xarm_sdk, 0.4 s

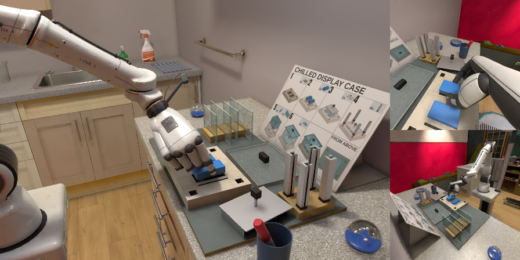R 590 -79 991, 46 -1 -89, -2 -100 0, 21, tips 22 38 176, 22 95 178, 9 64 89, -15 61 80, -31 59 72. Base. Camera 333 -742 1430, 29 86 -42, 94 -35 -6
arm.set_servo_cartesian([590.0, -79.1, 990.9, -180.0, -27.2, -1.1])
arm.set_gripper_position(128)
arm.move_thumb(21.9, 38.1, 176.2)
arm.move_index(22.3, 95.4, 177.9)
arm.move_middle(9.2, 64.4, 88.8)
arm.move_ring(-14.6, 60.9, 79.7)
arm.move_little(-31.2, 59.3, 72.2)
base.move(0.0, 0.0, 0.0)

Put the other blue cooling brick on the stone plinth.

arm.set_servo_cartesian([590.1, -76.7, 986.6, -179.7, -26.7, -2.2])
arm.set_gripper_position(34)
arm.move_thumb(25.3, 72.7, 165.2)
arm.move_index(27.3, 61.5, 166.6)
arm.move_middle(9.2, 64.4, 88.7)
arm.move_ring(-14.6, 60.6, 79.8)
arm.move_little(-30.4, 58.8, 72.6)
base.move(-0.1, 0.0, 0.0)
